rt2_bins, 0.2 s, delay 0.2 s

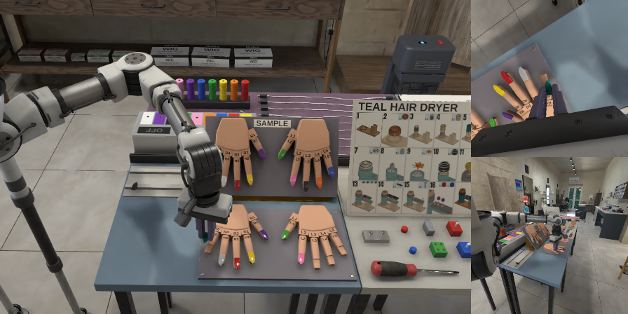R 711 -45 916, 0 1 -100, -98 17 0, 12. Base. Camera 823 -661 1665, -6 77 -64, 100 9 2

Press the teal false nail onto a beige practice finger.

0 128 128 126 128 128 128 254 128 128 128
